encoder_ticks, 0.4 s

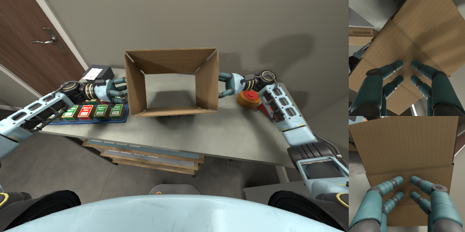R joints 36 42 -25 83 -45 83 158, 490 -139 170, -10 99 -5, 81 11 58, 13, tips 18 -15 131, 19 14 131, -19 15 130, -19 -15 131. L joints 40 68 -49 99 -18 59 -3, 473 160 169, 10 -99 -4, 99 10 0, 14, tips 19 16 131, 19 -15 131, -19 -15 131, -19 16 132. Torso joints 660. Base. Head 0 55. Camera 125 0 490, 57 0 -82, 0 -100 0
2454,2525,1760,2995,1536,2989,3845,13,18,-15,131,19,14,131,-19,15,130,-19,-15,131,2508,2825,1487,3175,1844,2717,2012,14,19,16,131,19,-15,131,-19,-15,131,-19,16,132,660,0,0,2048,2049,2674

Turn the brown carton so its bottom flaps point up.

2457,2523,1754,3001,1528,2983,3850,20,18,-15,131,19,22,134,-19,15,131,-19,-15,131,2512,2823,1484,3182,1837,2706,2019,14,19,16,131,19,-15,131,-19,-20,133,-19,15,131,660,-3,-18,2067,2049,2674
